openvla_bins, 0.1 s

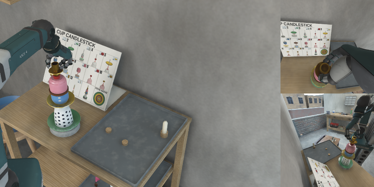R -339 -115 1326, -49 52 70, 82 0 58, 37, tips 14 21 124, 24 72 125, 7 73 125. Base. Camera 1121, 3 -77 -64

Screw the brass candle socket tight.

128 128 129 118 115 110 98 128 128 128 128 129 128 128 128 128 128 128 128
